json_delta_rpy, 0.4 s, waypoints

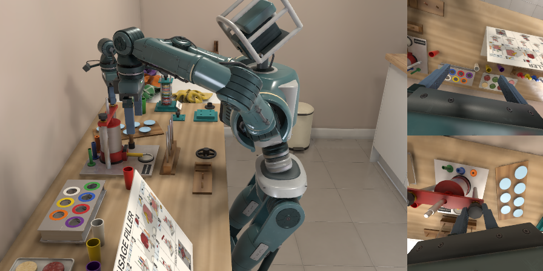R 591 -200 242, 1 0 -100, 38 -93 0, 31. L 400 338 389, 0 0 -100, 0 100 0, 110. Base. Camera 203 1335 826, 1 -90 -43, -100 -2 1

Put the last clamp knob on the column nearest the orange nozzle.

{"right": {"position": {"x": 0.0, "y": 0.0, "z": -3.7}, "rotation": {"roll": 0.1, "pitch": 0.0, "yaw": -5.5}, "grip": 0.00}, "left": {"position": {"x": 0.0, "y": 0.0, "z": -0.2}}, "base": {"forward": -0.1, "left": 0.0, "turn_left": 0.0}}
